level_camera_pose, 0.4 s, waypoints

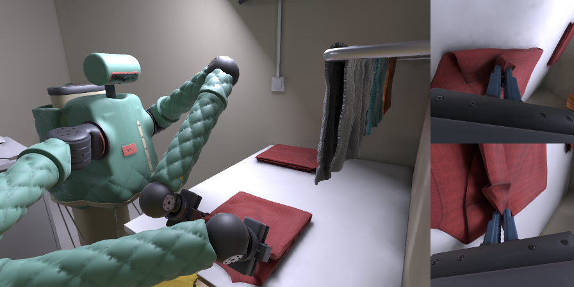R 104 437 502, 47 67 58, 42 -75 51, 7. L -59 437 650, 47 67 57, 42 -74 52, 7. Base. Camera 1285, -1 29 96, 100 4 0
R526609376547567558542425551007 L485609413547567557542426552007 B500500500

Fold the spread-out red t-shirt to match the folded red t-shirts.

R524609374547567557543426552047 L484608411547567557543426552047
